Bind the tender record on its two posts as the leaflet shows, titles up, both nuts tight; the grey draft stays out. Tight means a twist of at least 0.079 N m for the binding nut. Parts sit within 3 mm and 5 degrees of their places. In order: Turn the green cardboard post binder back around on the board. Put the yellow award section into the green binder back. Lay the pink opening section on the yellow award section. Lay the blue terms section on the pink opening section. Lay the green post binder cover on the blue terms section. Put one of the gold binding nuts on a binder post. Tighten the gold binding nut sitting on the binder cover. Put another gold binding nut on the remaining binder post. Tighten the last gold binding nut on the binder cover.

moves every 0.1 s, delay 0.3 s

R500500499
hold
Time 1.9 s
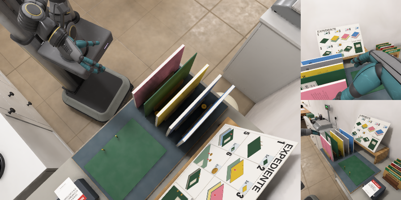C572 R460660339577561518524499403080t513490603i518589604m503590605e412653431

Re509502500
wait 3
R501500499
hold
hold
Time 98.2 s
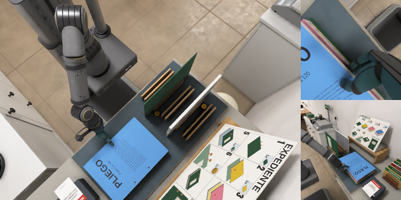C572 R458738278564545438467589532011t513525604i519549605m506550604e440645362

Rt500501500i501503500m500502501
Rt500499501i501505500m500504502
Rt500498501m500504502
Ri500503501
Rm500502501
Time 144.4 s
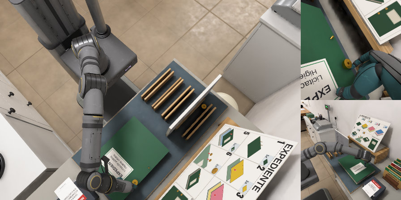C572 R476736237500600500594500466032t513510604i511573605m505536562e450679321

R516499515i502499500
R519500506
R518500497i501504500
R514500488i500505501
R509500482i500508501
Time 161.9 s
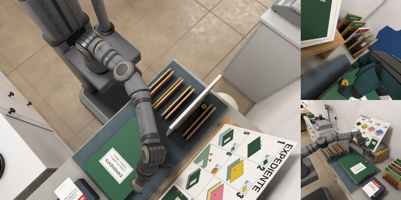C572 R495723239500600500452500412022t512515604i513563606m505537562e480689336

B508568499
B508567499
B508563499
B508557499
B506548500
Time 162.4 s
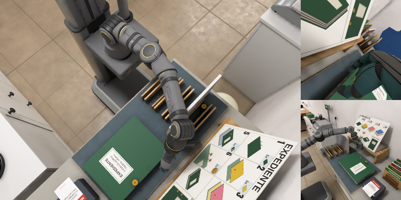C572 R523723261500600500451500413022t512515604i513563606m505537562e509689359

B504536500
B503522500
hold
hold
hold
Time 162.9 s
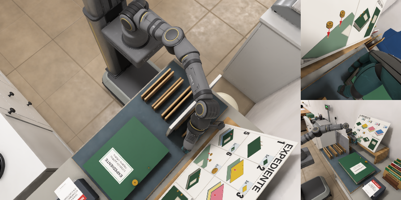C572 R539723275500600500451500413022t512515604i513563606m505537562e525689372

hold
hold
hold
R500499501
R504497506500502502500
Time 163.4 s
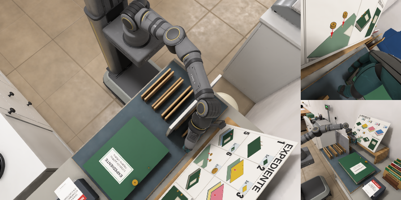C572 R540723275500600500451500413022t512515604i513563606m505537562e527689373

R509493514499504504500
R518487529499508508500
R527483543499512512500
R536484558499516514500
R542490567499518514500
R545504573499518512500
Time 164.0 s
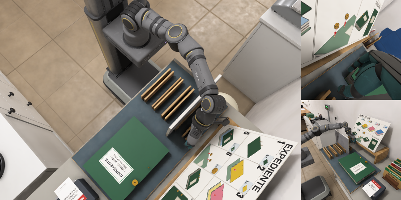C572 R543721279496600500447497415022t512515604i513563606m505537562e529688375

R544519573500515508500
R541532568500511505500e528519545
R535538560500508503500
R527534547
R519526534
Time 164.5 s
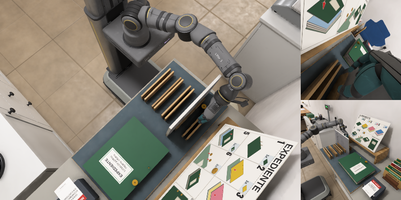C572 R557721304481598500432487428022t512515604i513563606m505537562e539690388

R510516520501501500500
R505508510
hold
hold
hold
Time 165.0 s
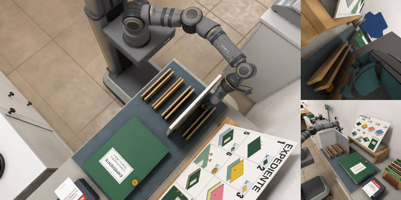C572 R566732320479598501429486431022t512515604i513563606m505537562e546696402

hold
R499503500t501498501i500502500
R499508500
R498516500t500499500
R497523500
R496527500
R496528500
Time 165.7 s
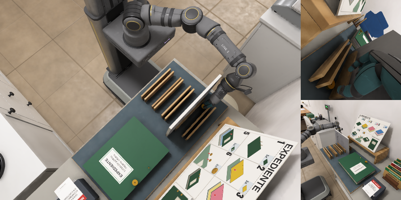C572 R566733321479598502429486431024t513513605i513565606m505537562e546697402

R497526500
R497522500
R498515500
R498510500
hold
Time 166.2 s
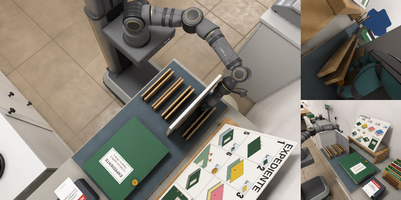C572 R565742321479598502429486431024t513513604i513565606m505537562e547700404

hold
hold
Rt500503500i500497500
Rt500505500i500495500
R499501499i500495500
Rt500505500i500494500
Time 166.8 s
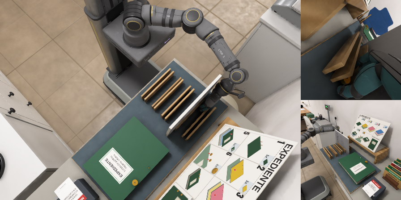C572 R565746321479598502429486431024t513514604i513565606m505537562e547701405

Rt500505500i500494500
Ri500494500
Rt500505500i500494500
Rt500505500i500494500
Rt500506500i500493500
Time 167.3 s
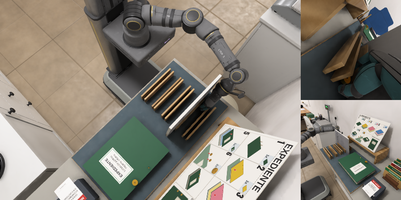C572 R565746321480598502429487431017t512517605i513557606m505537562e547701405

Rt501504500i500498500
Rt501506499i501493498m500500499
Rt501512497i502489496m500500497
Rt502516496i503485494
R500499499m500500497
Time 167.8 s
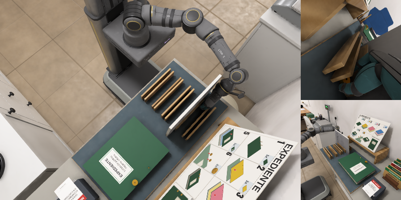C572 R565746321480598502429486431012t512519605i513552606m505537562e547701405

R500496499t502516496i502486495m500500497
R501490499
R501483499t501514496i501488496m500500497
R502474499t501510498i501491498
R502467499t500508499i501492498m500500497e497489496
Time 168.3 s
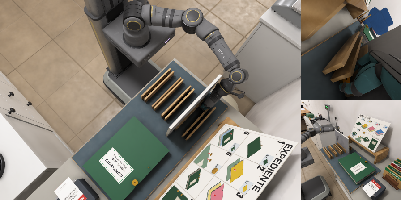C572 R565746321479598502429486431010t512520605i514550605m506537558e547701405

R503463499e497489493
R503464500
R502470500
R501477499
R500486499
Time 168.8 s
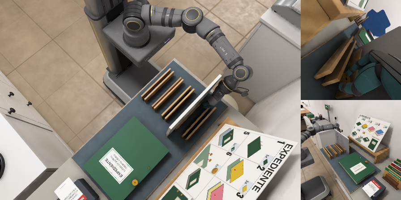C572 R566737320479598502429486431011t512520605i513551606m506537555e546698403

R500492499
R500497500
hold
hold
R497497493
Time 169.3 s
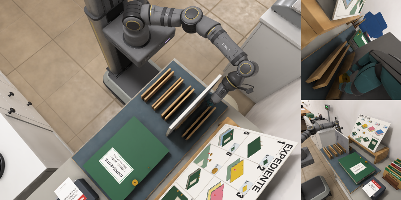C572 R566729320479598502429486431011t512520605i513551606m506537554e545695401

R494494486
R489490476
R486488470
R486487469
R487489473
R491492481
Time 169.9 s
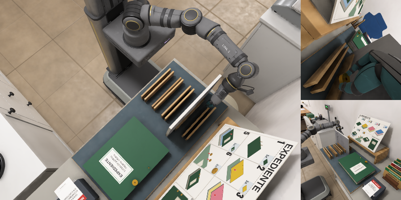C572 R565728318479598502429486431011t512520605i513551606m506537554e544695398

hold
hold
hold
hold
hold
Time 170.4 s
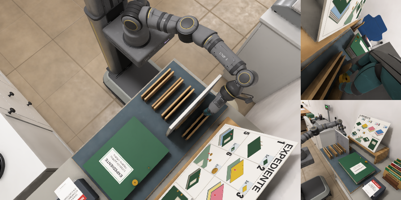C572 R561724308479598502429486431011t512520605i513551606m506537554e540694388

B500496500
B500484500
B501468500
B501453500
B501445500
B501445500
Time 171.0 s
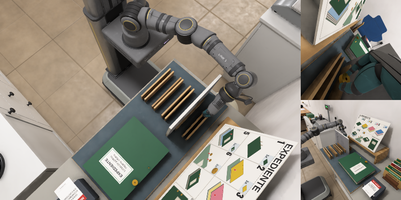C572 R558724304479598502429486431011t512520605i513551606m506537554e536694384

B501453500
B501466500
B501483500
hold
hold
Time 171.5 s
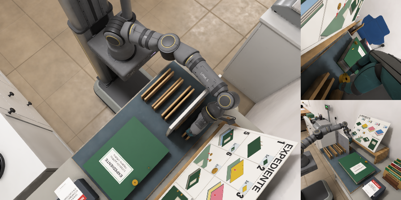C572 R541724287479598502429486431011t512520605i513551606m506537554e521694368

hold
hold
R495499496
R491498491
R481496482
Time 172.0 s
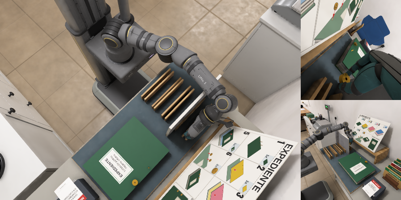C572 R540724285479598502429486431011t512520605i513551606m506537554e519694365

R472495474
R463493465
R456492459
R452492454500499500500
R450493453500497500500
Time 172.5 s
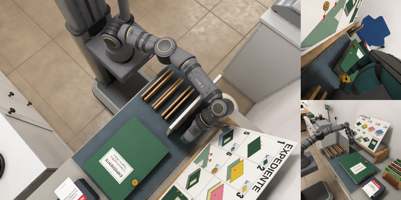C572 R535723280479598502429486431011t512520605i513551606m506537554e517693363

R450495455500491500500
R450498458500485499500
R450501462500476499500t500509498m500500501e503486511
R451505466500469499500t500511497i502490496m500501500e506482516
R453507471499463499500t500512497i502488496m500501499
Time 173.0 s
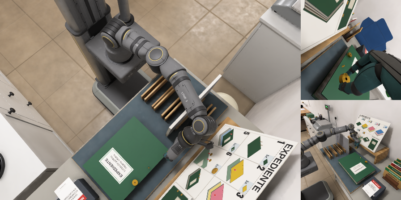C572 R518721263479598502432487428011t512520605i513551606m506537554e509692353

R458508476499460499500t500513497i502487496
R467508482499459500500t500515496i502486495
R476507488500458500500t501516496i503485495m500500499
R487506495500458500500
R496504500500458499500
